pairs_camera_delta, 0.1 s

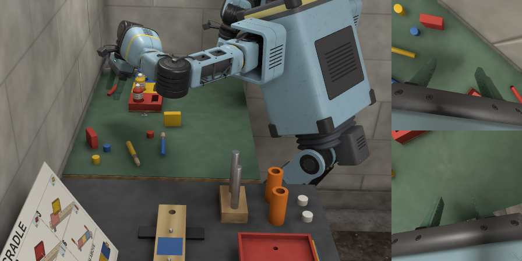R 77 -241 1917, -29 81 51, 15 -49 86, 54. L -279 -132 1714, -33 88 34, -42 -46 78, 76. Base. Camera 898, 3 -86 -50

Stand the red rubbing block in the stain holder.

R: position x=+0 y=+0 z=+0 | L: position x=-17 y=+22 z=-35 rotation rx=+0.0 ry=-2.8 rz=-1.1 | base forward=+0 left=+0 turn_left=+0.0
